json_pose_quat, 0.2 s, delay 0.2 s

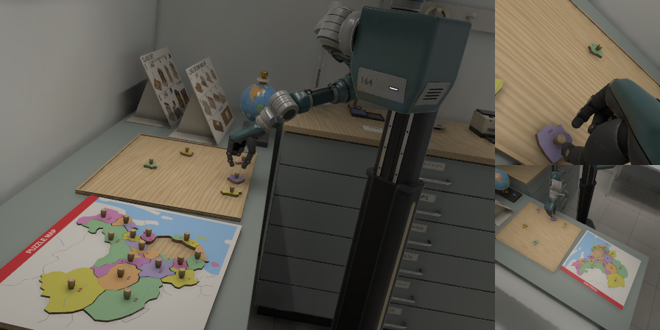R 153 -383 65, 1 -1 -100, 74 -67 1, 10, tips 15 29 125, 15 65 126, 6 44 74, -10 41 66, -22 39 60. Base. Camera 1080 677 564, -63 -70 -33, -76 63 14
{"arm": {"position": [0.153, -0.383, 0.065], "rotation": [0.007, 0.914, 0.405, 0.001], "gripper": 0.010, "thumb": [0.015, 0.029, 0.125], "index": [0.015, 0.065, 0.126], "middle": [0.006, 0.044, 0.074], "ring": [-0.010, 0.041, 0.066], "little": [-0.022, 0.039, 0.060]}, "base": [0.000, 0.000, 0.000]}

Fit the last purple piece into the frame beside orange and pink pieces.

{"arm": {"position": [0.155, -0.382, 0.065], "index": [0.015, 0.064, 0.126], "middle": [0.006, 0.043, 0.074], "ring": [-0.010, 0.041, 0.065], "little": [-0.021, 0.039, 0.060]}}
